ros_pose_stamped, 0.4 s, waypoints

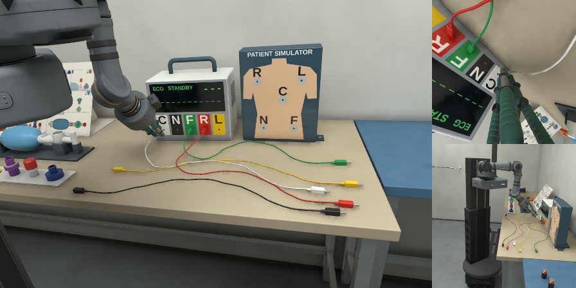R 401 322 62, 48 54 -69, -46 -52 -72, 15. Base. Camera 128 -581 432, 43 79 -43, 86 -51 -8
pose: {position: {x: 0.4010, y: 0.3215, z: 0.0617}, orientation: {x: -0.860, y: 0.327, z: -0.141, w: 0.366}}
gripper: {position: 0.0154}
base: {forward: 0.0000, left: 0.0000, turn_left: 0.000}

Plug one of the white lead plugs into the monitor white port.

pose: {position: {x: 0.4087, y: 0.3297, z: 0.0624}, orientation: {x: -0.862, y: 0.329, z: -0.137, w: 0.360}}
gripper: {position: 0.0005}
